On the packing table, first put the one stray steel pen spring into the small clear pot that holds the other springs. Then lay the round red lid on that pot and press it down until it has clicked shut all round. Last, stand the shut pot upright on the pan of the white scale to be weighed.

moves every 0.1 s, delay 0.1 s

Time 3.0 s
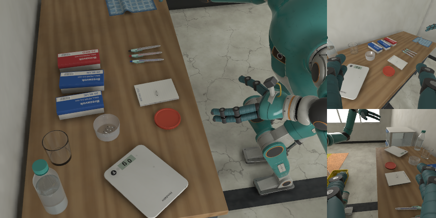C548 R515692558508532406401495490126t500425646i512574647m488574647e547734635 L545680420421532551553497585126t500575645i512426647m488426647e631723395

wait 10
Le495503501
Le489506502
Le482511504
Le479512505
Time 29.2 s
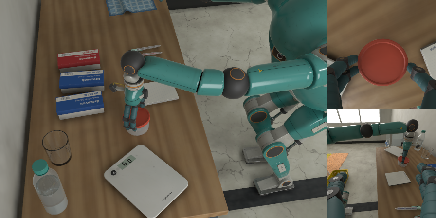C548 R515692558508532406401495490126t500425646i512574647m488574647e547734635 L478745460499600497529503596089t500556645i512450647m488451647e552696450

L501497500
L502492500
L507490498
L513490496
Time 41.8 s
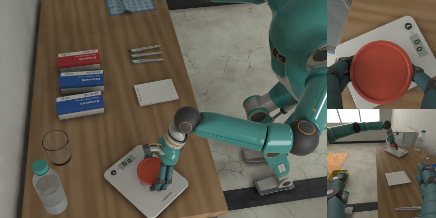C548 R515692558508532406401496490126t500425646i512574647m488574647e547734635 L493746403459590485467500595082t500552645i512453646m488453647e591700404

hold
hold
hold
hold
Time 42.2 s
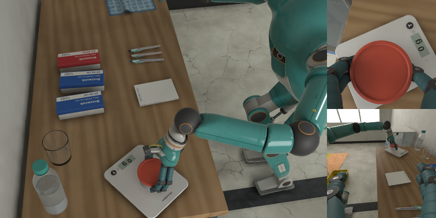C548 R515692558508532406401495490126t500425646i512574647m488574647e547734635 L493746403459590485467500595082t500552645i512453646m488453647e591700404

hold
hold
hold
L500503500
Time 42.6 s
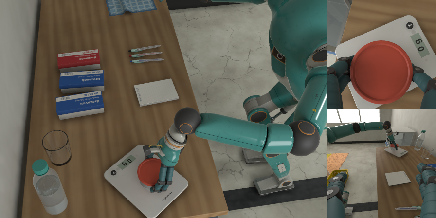C548 R515692558508532406401495490126t500425646i512574647m488574647e547734635 L493746403459590485467500595082t500552645i512453646m488453647e591700404

L500505500501500500500
L500506500e500498500
L500505500
L500505500
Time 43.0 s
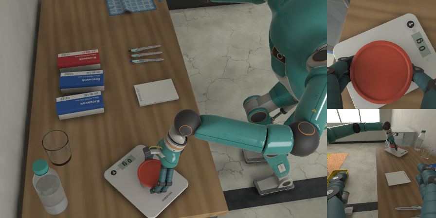C548 R515692558508532406401495490126t500425646i512574647m488574647e548733635 L493748403459590486467500595082t500552645i512453646m488453647e592700403

R500500500 L500500500
hold
hold
hold
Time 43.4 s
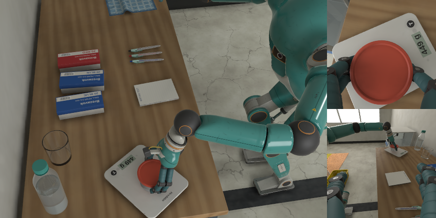C548 R515692558508532406401496490126t500425646i512574647m488574647e548734635 L493748403459590486467500595082t500553645i512454646m488453647e592700404

hold
hold
hold
hold
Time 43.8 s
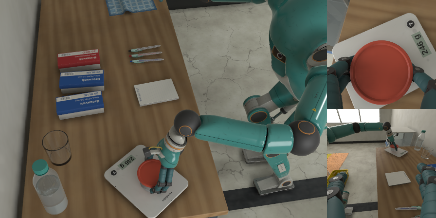C548 R515692558508532406401496490126t500425646i512574647m488574647e547733635 L493748403459590486467500595082t500553645i512454646m488453647e592700403

hold
hold
Lt500495501i500505501m500506500
Lt500498500i500502500m500503500
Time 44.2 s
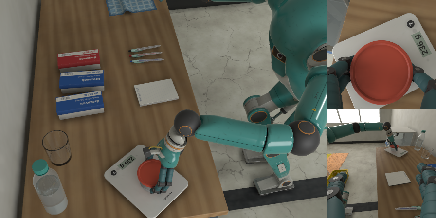C548 R515692558508532406401495490126t500425646i512574647m488574647e548733635 L493748403459590486467500595082t500553645i512454646m488453647e592700404

Lt500501500i500499500m500499500
Lt500502500i500498500m500498500
Lt500503500i500497500m500497500
Lt500504500i500496500m500496500
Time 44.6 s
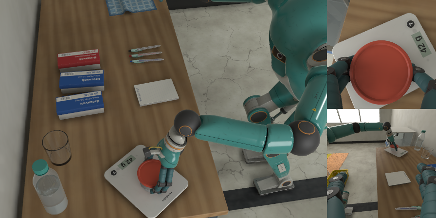C548 R515692558508532406401495490126t500425646i512574647m488574647e548733635 L493748403459590486467500595086t500555645i512452647m488451647e592700404

Lt500510500i500487500m500489500
Lt500511500i500483500m500484500
Lt500509500
Lt500505500
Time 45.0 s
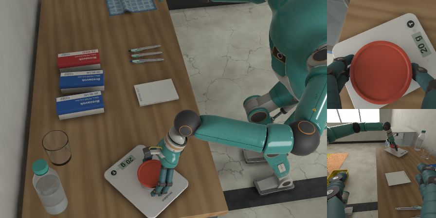C548 R515692558508532406401495490126t500425646i512574647m488574647e548733635 L493748403459590486467500595109t500565645i512438647m488439647e592700404

hold
hold
Lt500499500
hold
